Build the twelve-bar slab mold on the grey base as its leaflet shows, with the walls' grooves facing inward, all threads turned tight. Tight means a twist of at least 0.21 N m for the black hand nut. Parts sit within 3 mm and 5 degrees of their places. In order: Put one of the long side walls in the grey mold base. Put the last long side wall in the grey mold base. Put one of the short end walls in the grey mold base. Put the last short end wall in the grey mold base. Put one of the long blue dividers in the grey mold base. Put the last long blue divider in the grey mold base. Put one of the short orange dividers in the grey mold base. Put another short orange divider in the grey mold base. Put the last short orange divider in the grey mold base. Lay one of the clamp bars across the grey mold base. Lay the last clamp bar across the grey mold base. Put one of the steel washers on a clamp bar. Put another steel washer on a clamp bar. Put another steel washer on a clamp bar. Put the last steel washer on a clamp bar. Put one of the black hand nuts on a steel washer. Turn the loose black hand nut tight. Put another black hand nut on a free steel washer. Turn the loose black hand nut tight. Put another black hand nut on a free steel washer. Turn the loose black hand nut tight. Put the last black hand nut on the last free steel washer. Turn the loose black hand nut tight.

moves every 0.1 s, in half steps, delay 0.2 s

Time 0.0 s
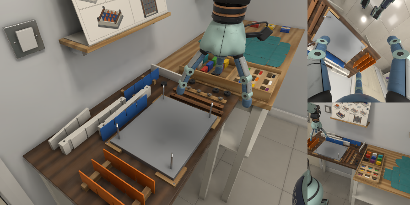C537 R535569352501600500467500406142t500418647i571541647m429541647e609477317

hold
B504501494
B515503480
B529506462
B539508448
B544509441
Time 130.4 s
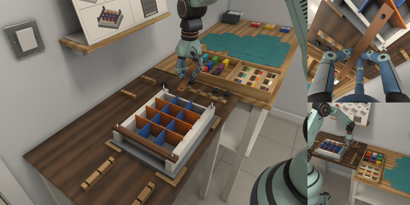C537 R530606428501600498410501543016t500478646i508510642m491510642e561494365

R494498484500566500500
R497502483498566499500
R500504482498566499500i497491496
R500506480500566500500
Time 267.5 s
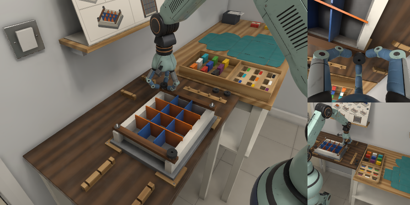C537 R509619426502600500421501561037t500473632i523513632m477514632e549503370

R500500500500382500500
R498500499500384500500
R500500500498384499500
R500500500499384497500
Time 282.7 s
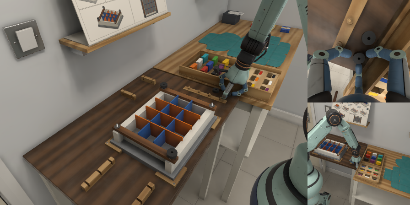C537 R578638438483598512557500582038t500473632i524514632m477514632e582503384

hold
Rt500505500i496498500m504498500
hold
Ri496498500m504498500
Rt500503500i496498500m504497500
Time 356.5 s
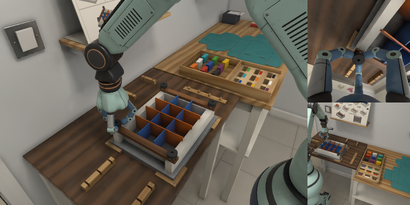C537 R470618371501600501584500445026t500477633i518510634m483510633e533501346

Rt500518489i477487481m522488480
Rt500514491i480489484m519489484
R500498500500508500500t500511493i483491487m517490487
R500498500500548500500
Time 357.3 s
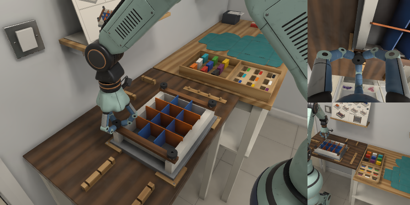C537 R470619370500600500550500413022t500480631i517509632m484509632e533502346

R500498500502618501500i476488480m523487479
R500498500500616500500
R500498500499616502500
R500498500501616503500
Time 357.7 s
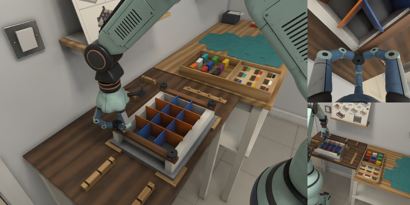C537 R470619370501600501463501407022t500481631i516509631m484509632e533502345

R500498500499616502500
R500498500499616502500
R502498501500616500500
R502496501500616500500i476490481
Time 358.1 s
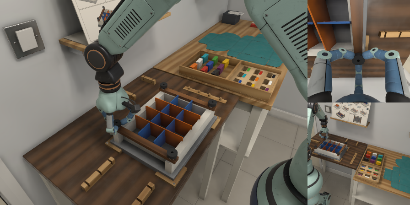C537 R469619370501600501405501470022t500481631i516509631m484509632e533502346

R502498501499618502500
R502498501501616503500
R502496501502616501500
R502498501499616502500
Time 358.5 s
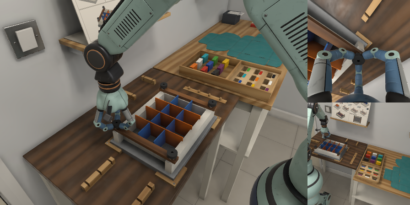C537 R469619371501600500417500556022t500481631i516509631m484509632e532502346

R503498499499618502500
R503496499499618502500
R501498498500616500500
R501498498502618501500
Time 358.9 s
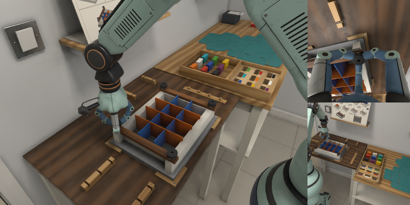C537 R469619371501600500490500599022t500481631i516509632m484509632e532502346

R501496498502616501500
R501496498501616503500
R501498498501616503500
R501498498499618502500
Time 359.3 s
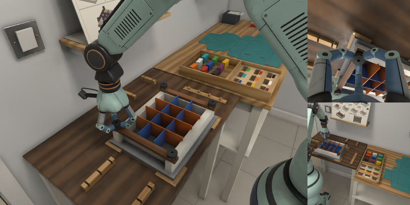C537 R469619371501600500571499570022t500481631i516509632m484509632e532502346

R501496498500608500500
R501496498500568500500
R501498498500524500500
hold
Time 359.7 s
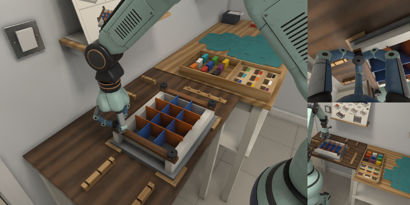C537 R470619371501600500600499497022t500481631i516509632m484509632e533502346

hold
Rt500512493i481492487m519489486
Rt500504498i492497496m507496496
R499496497502500501500t500499500i501500500m499500500
Rt500497500i502501500m498501500
Rt500495499i503502499m496502499
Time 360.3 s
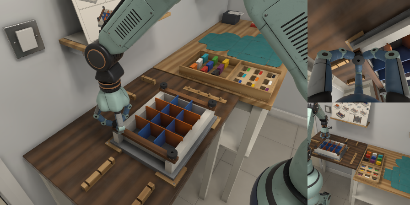C537 R470619371501600500600499492022t500480631i517509632m484509632e533502346

R500500500t500494500i505503499m494503499
Ri505503499m495503500
Rt500498501i503502500
R500500500500492500500t500500501m499501501
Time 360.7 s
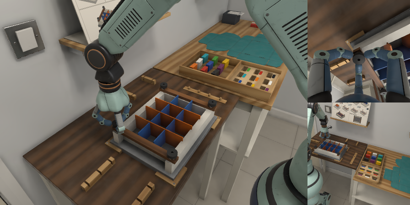C537 R469618371500600501600500492031t500475631i520512632m480511632e533501345

R500500500500450500500i500500501
R500500500498406499500
R500500500499388497500
R500500500501384498500
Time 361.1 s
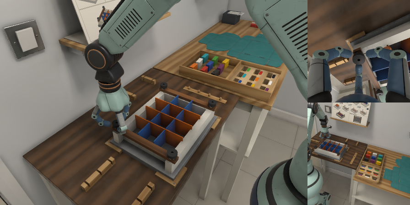C537 R469618371500600501600500508038t500473632i523514632m477513633e533501346

R500500500500382500500
R500500500500384500500
R500500500500384500500
R500500500501384498500
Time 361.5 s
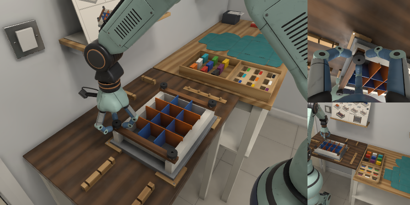C537 R469618370501600500557499582038t500473632i523513633m477513633e533502346

R500500500501384498500
R500500500499382497500
R500500500499382497500
R500500500500382500500
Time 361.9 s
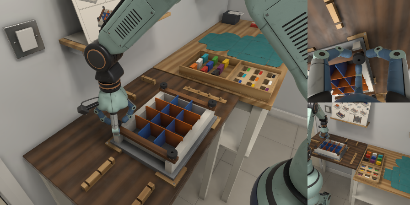C537 R469618371501600501473499596038t500473632i523513633m477513633e533502345

R500500500500382500500
R500500500501384498500
R500500500501384498500
R500500500499384497500
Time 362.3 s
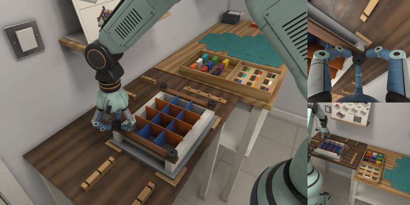C537 R470618371500600501408500540038t500473632i523513633m477513633e533501346

R500500500499384497500
R500500500501382498500
R500500500500382500500
R500500500500382500500
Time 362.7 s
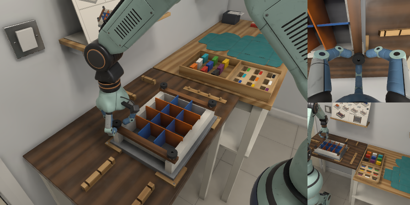C537 R470618370501600501411501454038t500473632i523513633m477513633e533502346

R500500500501382498500
R500500500501384498500
R500500500501384498500
R500500500500384500500
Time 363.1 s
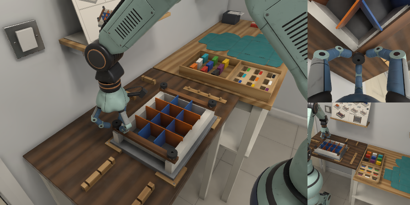C537 R470618371501600501480501402038t500473632i523513633m477513633e533502345

R500500500498382499500
R500500500501392498500
R500500500501432498500
R500500500500476500500
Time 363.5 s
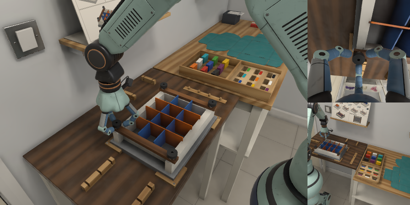C537 R470618370500600500564500423038t500473632i523513633m477513633e533502346

hold
hold
Rt500505500i495497500m504497500
hold
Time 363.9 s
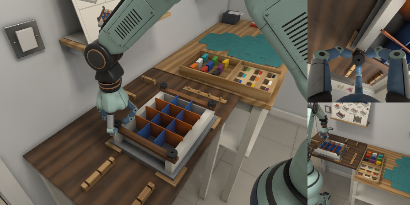C537 R469619371501600501584500446038t500473632i523513633m477513633e533502346

Rm505497500
Rt500503500i495497500m505498500
Rt500498500i495497500m505498500
Ri498499500m501500500
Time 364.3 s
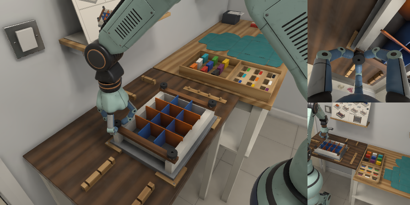C537 R469619371500600501584500445028t500478633i519511633m481511633e533502346

Rt500506496i491495493m509495493
Rt500514492i482490486m518490486
Rt500515491i480489483m520489483
Rt500511494i483490487m517491488
R500498500500508500500
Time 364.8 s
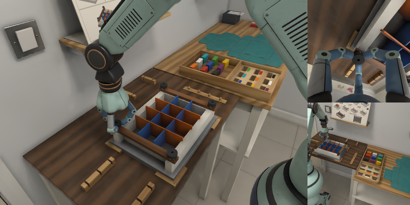C537 R470619371501600501584500445023t500479631i517509632m483509632e533502346

R500498500500548500500
R500498500499594502500
R500498500499612502500t500512493i481490486m518491487
R502498501500618500500t500513491i479489483m520490484
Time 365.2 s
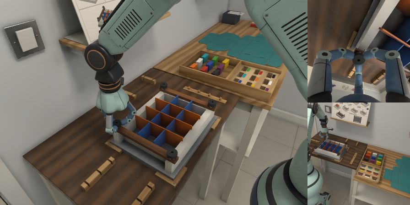C537 R469619370501600501574500433022t500480631i517509632m484509631e533502346

R502498501500618500500t500515490i477488481m522488482
R500498500499618502500t500516490i477487480m523488481
R502498501499618502500
R502498501500618500500m523489481
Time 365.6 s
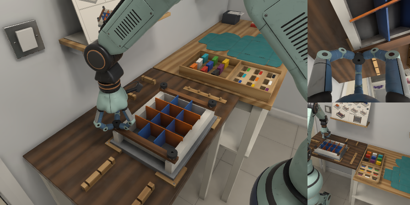C537 R469619371501600501496501400022t500480631i516509632m484509631e532502346

R501498498500618500500
R501498498501616503500
R501498498501618503500
R501498498499616502500
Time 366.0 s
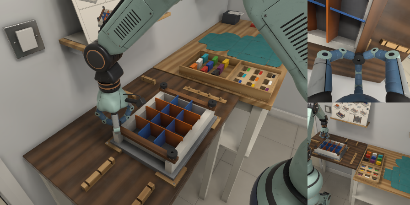C537 R469619371501600501420501440022t500481631i516509631m484509631e532502346

R501498498499618502500
R501498498500616500500
R501498498500618500500
R501498498501616503500
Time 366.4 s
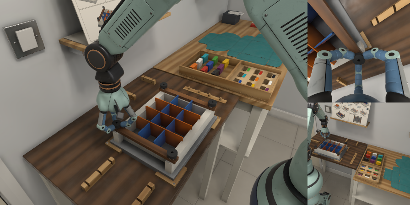C537 R470619371501600500403501524022t500481631i516509632m484509631e532502346

R499498497501616503500
R498498499500616500500
R500498500500618500500
R498498499502616501500
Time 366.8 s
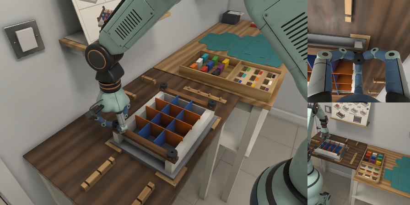C537 R470619371501600500457500590022t500481631i516510632m484509631e533502346

R498498499502618501500
R500498500501616503500t500515490i476487480m524489481
R500498500501616503500
R500498500500616500500
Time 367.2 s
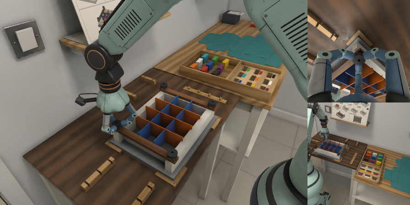C537 R470619371501600500544499590021t500481631i516510632m484509631e532502346

R500498500500618500500
R500498500500610500500
R500498500500566500500
R500498500500526500500
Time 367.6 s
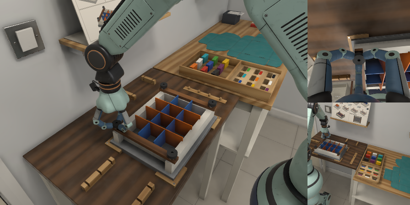C537 R469619370501600500598499522022t500481631i517510632m484509631e532502346

hold
hold
hold
Rm524490482
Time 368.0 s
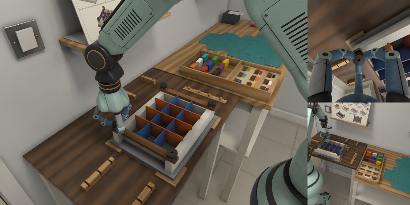C537 R469619370501600500600499492021t500481631i517510632m484509631e532502346

R502496501
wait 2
Rt500512493i481490486m519492487
Rt500504497i492496496m507497496
Rt500499500i501500500m499500500
Rt500497500i502501500m498501500
Rt500495500i504502499m497502499
Rt500494501i505503500m495504500
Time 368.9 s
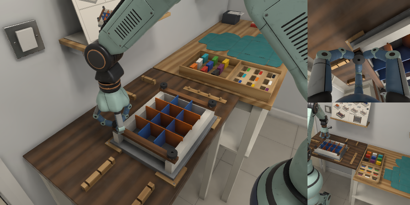C537 R470619370501600500600499492025t500479631i518510633m483510633e533502346

Rt500495501m494504500
Rt500498501m496502501
Ri501501500m499501500
hold
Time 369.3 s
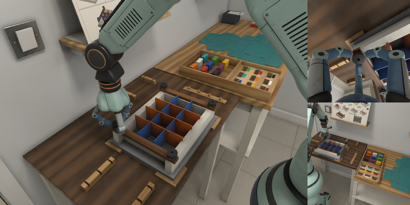C537 R470619371501600500600499492037t500473632i522513632m477513632e533502346

R500500500500492500500
R500500500500450500500
R500500500500406500500
R500500500501386498500
R500500500501386498500
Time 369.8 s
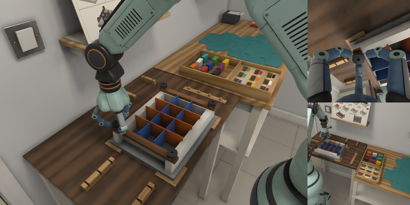C537 R470619371501600500600499508037t500473633i523513632m477514632e533502346

R500500500498384499500
R500500500498382499500
R500500500500382500500
R500500500501382498500
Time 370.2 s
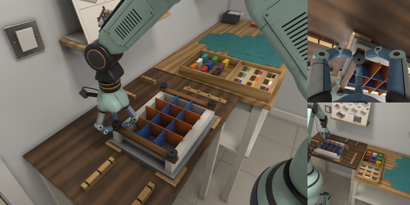C537 R470619370501600500558499581037t500473633i523513632m477514632e533502346

R500500500501384498500
R500500500498384499500
R500500500498382499500
R500500500501384498500
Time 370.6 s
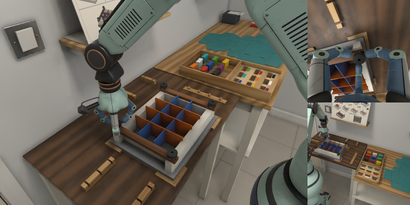C537 R470619371501600501473499596037t500473633i523513632m477514632e533502346

R500500500501384498500
R500500500500382500500
R500500500500384500500
R500500500501384498500
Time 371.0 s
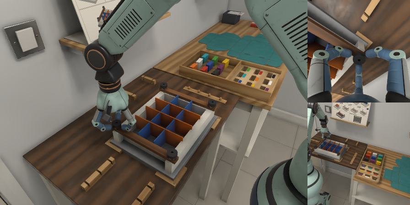C537 R470619370501600501408501539037t500473633i523513632m477514632e533502346

R500500500499384497500
R500500500499382497500
R500500500501384498500
R500500500500384500500
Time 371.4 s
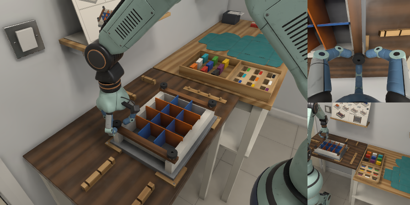C537 R470619370501600501412501453037t500473633i523513632m477514632e533502346

R500500500500382500500
R500500500501382498500
R501500498501382498500
R501500498501384498500
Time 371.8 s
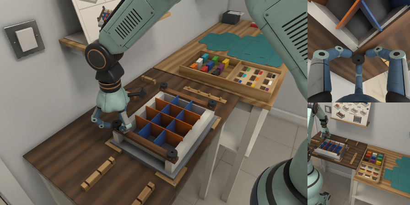C537 R470619371500600501480501402037t500473633i523513632m477514632e533502346

R500500500500384500500
R500500500498394499500
R500500500501434498500
R500500500500476500500
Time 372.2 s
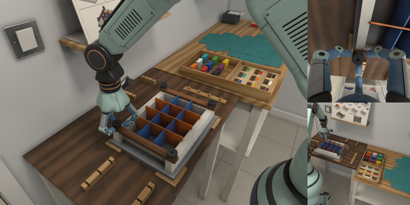C537 R470619370500600501565500424037t500473633i523513632m477514632e533501345

hold
hold
hold
hold
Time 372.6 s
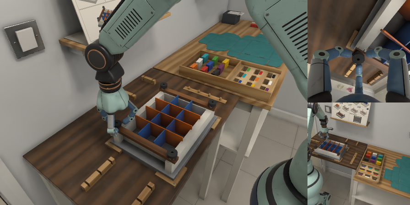C537 R470619370500600501584500446037t500473633i523513632m477514632e533501345

hold
R500502500
hold
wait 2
Rt500506500i496498500m504497500
